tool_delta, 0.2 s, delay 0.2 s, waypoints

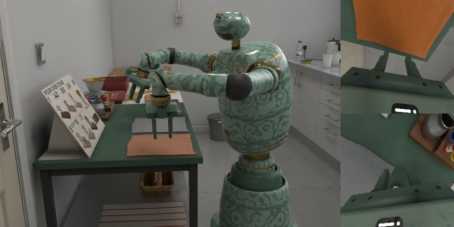R -192 380 1753, -36 93 -2, -69 -25 68, 45. L -38 411 1245, 1 100 0, 99 -1 10, 45. Base. Camera 492, -1 25 97, 100 2 0

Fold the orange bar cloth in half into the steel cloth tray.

R543387493514490467500 L502494538501499510500 B500500500
